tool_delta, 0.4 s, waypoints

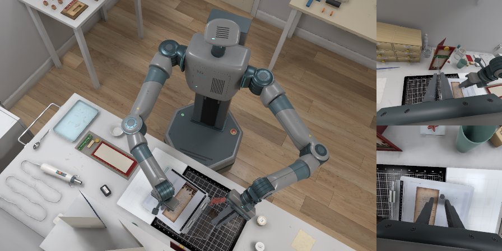R -40 1640 420, 0 100 0, -81 0 59, 36. L 180 1431 296, -64 66 -39, -74 -41 54, 11. Base. Camera 1676, 4 88 47, 100 -4 0

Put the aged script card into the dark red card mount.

R434458498500500501544 L500500500500500500499 B500500500
